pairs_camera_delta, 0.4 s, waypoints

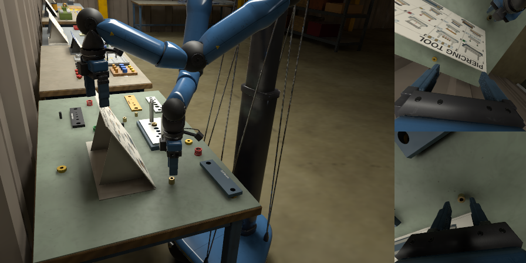R -87 128 1143, -5 89 45, 17 45 -88, 44. L -309 -105 998, -5 89 44, 61 38 -69, 94. Base. Camera 691, 5 -89 -44

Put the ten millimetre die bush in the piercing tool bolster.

R: position x=-4 y=+36 z=+15 rotation rx=-0.4 ry=-0.2 rz=+0.2 grip=-9 | L: position x=+0 y=+0 z=+0 | base forward=+0 left=+0 turn_left=+0.0
